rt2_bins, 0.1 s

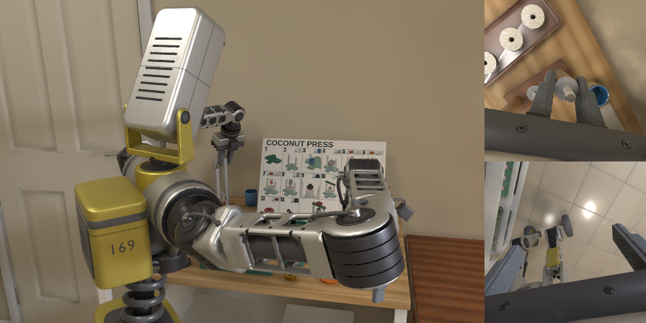R 329 -270 214, 0 0 -100, -7 -100 0, 110. L 458 644 182, -4 37 -93, 99 12 0, 24. Base. Camera -223 -931 720, 41 86 -30, 90 -44 -3

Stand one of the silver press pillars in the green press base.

0 128 128 128 128 128 128 0 128 128 132 128 128 128 221 128 128 128
